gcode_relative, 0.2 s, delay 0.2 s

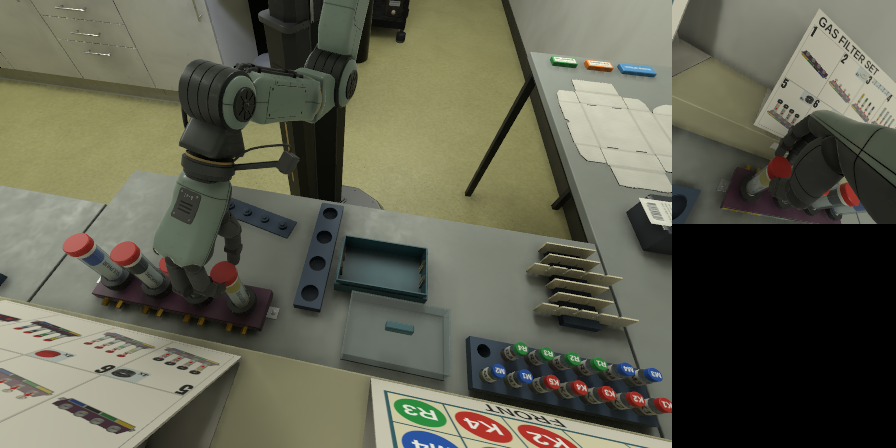R 295 -605 175, 1 0 -100, 28 -96 1, 31, tips 19 29 148, 32 80 150, 7 79 149, -13 51 67. Base. Camera 572 -648 622, -38 43 -82, 73 68 2

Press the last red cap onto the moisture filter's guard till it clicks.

G91 G1 X-0.2 Y0.2 Z0.5 A0.0 B0.0 C0.0 S34.2
M100 (thumb) -0.1 -0.9 0.3
M100 (index) 0.2 1.3 0.0
M100 (middle) -0.6 1.5 0.1
